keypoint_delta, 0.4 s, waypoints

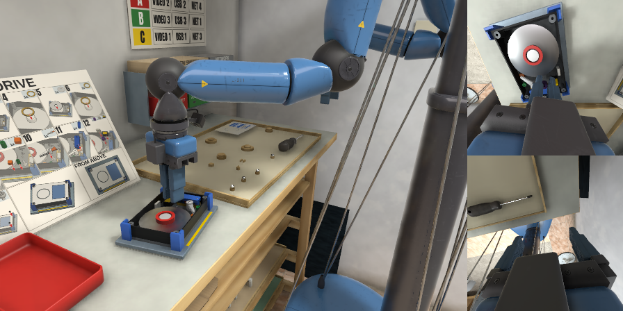R 331 207 1104, 0 100 0, 54 0 84, 94. L -115 304 579, 0 100 0, -76 0 65, 13. Base. Camera 360, 1 36 93, 100 -2 0

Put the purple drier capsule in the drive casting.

R500500500 L500503500504499496495499504 B500500499
